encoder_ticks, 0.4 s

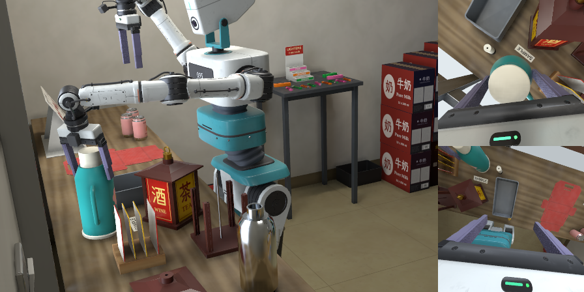R joints 154 22 -114 85 -33 102 -124, 357 -106 484, 0 0 -100, 0 -100 0, 128. L joints 98 8 -106 27 118 -97 -121, 607 150 203, -16 -15 -98, -65 76 -1, 115. Torso joints 401. Base. Camera 946 1778 783, -41 -86 -31, -89 45 -7
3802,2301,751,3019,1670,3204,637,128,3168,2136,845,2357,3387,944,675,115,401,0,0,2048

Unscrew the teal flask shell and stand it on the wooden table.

3800,2300,750,3018,1670,3204,636,128,3149,2122,855,2331,3355,923,523,105,401,0,0,2048
